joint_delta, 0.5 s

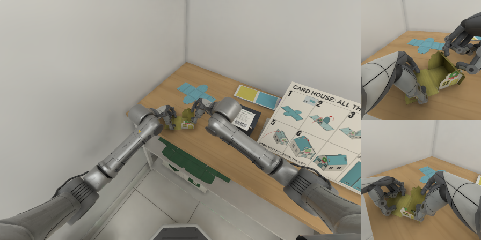R joints 24 27 -41 106 20 -59 70, 640 -67 862, 4 52 -85, 100 -7 0, 17, tips 16 27 122, 18 73 123, 7 47 80, -11 44 71. L joints 23 16 -35 93 25 -54 49, 647 13 806, -5 -54 -84, -100 9 1, 26, tips 15 -22 122, 16 -81 123, 7 -47 80, -11 -43 71. Torso joints 775. Base. Head -1 51. Camera 129 -2 1468, 62 -1 -78, -2 -100 0

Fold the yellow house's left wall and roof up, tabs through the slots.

R485500511492517540497499t500501500i500502502m500499500r500500499 L500499498491505499499504t499504501i498499502m500499500r500500501 B500500500
